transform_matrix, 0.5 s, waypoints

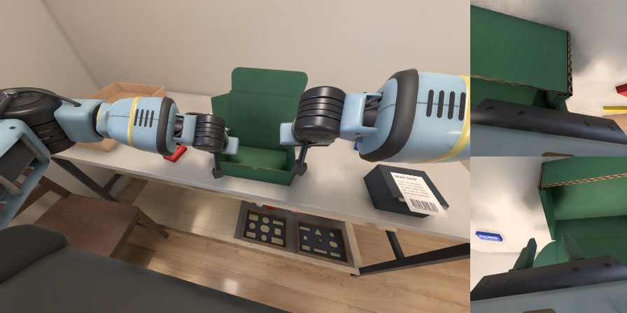R 587 -88 112, 57 -10 -82, -6 99 -16, 50. L 589 139 31, 56 2 -83, -2 100 1, 9. Base. Camera 220 17 431, 65 15 -74, 22 -98 0
right matrix: -0.822 -0.060 0.566 0.587 -0.138 0.986 -0.097 -0.088 -0.552 -0.158 -0.819 0.112; gripper: 0.050
left matrix: -0.826 -0.020 0.564 0.589 -0.011 1.000 0.019 0.139 -0.564 0.010 -0.826 0.031; gripper: 0.009
base: 0.000 0.000 0.000

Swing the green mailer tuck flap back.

right matrix: -0.497 -0.674 0.546 0.597 -0.788 0.614 0.041 -0.055 -0.363 -0.411 -0.837 0.228
left matrix: -0.827 -0.019 0.562 0.590 -0.009 1.000 0.021 0.138 -0.563 0.012 -0.827 0.031; gripper: 0.000
